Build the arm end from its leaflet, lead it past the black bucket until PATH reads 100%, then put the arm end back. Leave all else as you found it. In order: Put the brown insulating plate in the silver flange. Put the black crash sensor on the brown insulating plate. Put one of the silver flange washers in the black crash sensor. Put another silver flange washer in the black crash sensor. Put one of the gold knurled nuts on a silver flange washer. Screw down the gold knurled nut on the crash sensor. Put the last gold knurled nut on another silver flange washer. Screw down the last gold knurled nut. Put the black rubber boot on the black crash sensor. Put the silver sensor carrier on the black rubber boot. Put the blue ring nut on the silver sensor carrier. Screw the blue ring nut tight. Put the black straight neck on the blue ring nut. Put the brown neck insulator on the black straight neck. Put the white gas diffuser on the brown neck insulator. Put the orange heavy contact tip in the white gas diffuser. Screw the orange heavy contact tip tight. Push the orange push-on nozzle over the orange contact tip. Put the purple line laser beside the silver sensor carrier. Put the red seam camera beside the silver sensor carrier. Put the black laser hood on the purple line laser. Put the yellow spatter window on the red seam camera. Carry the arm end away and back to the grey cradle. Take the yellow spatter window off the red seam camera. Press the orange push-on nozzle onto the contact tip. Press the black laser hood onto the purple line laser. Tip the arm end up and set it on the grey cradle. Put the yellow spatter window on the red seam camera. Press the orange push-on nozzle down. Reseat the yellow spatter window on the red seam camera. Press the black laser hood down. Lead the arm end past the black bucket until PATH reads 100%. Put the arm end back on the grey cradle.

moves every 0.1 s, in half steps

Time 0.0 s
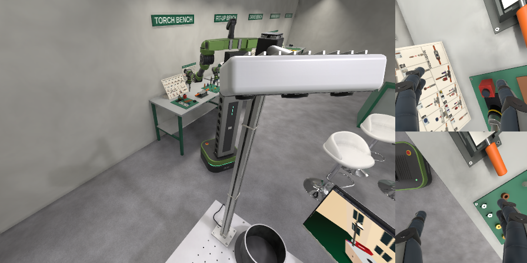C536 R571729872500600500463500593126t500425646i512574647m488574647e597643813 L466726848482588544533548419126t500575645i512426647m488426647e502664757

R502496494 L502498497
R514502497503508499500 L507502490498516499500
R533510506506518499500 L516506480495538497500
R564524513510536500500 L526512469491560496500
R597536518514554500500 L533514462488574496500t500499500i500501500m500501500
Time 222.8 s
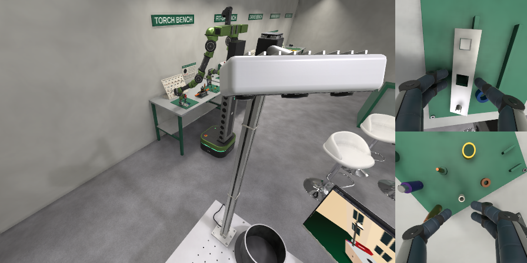C536 R546742925500600500538500408034t500474645i512526646m488525647e600665839 L452760777511598513562483577044t500531645i512470646m488470646e506660748

Lt500498500i500502500m500502500
Lt500492497i500506498m500506498
Lt500483494i500512497m500511497
Lt500478492i500516495m500515495
Lt500480493m500515496
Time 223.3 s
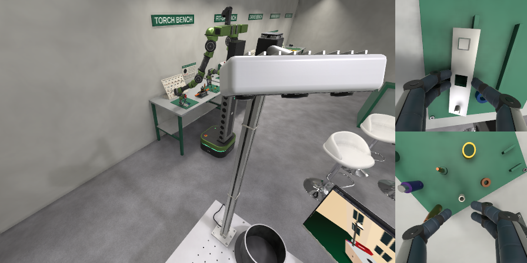C536 R546742925500600500538500408034t500474645i512526646m488525647e600665839 L452761777511598513562482577034t500526644i512475646m488475646e506660748

Lt500480493i500516495m500516495
Lm500516496
Li500516496
Lt500483494i500512497m500512497
hold
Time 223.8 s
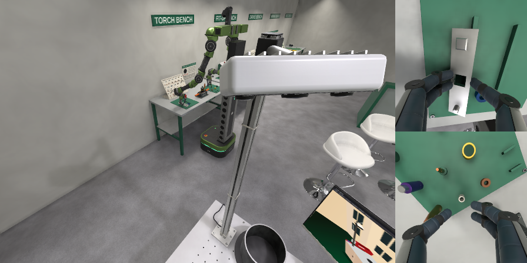C536 R546742925500600500538500408034t500474645i512526646m488525647e600665839 L452760777511598513562483577029t500524644i512478645m488478645e506660748

L504500498
L504492498
L504488498
L503484499t500483495i500514496m500514496
L503482499
L503484499t500486495i500516494m500516494
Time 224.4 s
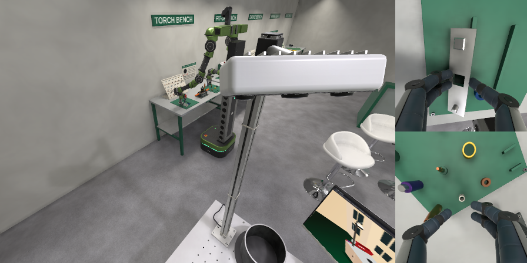C536 R545742925500600500538500408034t500474645i512526646m488525647e600665839 L452758777512598513562482577028t500521643i512476646m488476646e508661748

hold
L501492498
hold
Lt500484494i500515495m500514495
hold
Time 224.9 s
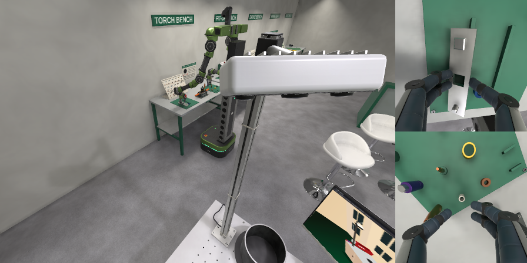C536 R545742925500600500538500408034t500474645i512526646m488525647e600665839 L452757777512598514562482577028t500521643i512476646m488476646e509661748

hold
hold
L502498501
L503498502
hold
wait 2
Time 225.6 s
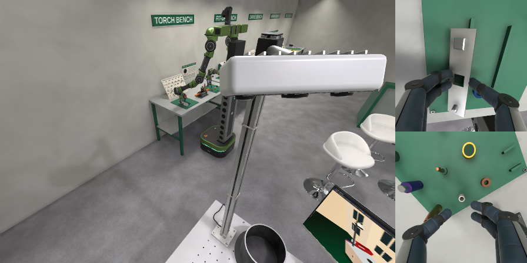C536 R545742925500600500538500408034t500474645i512526646m488525647e600665839 L452757777512598514562482577028t500521643i512476646m488476646e509661748

hold
L503486499
L503476499501502503500
L501472506503510509500
L504476512505522518500
L505476525508540530500
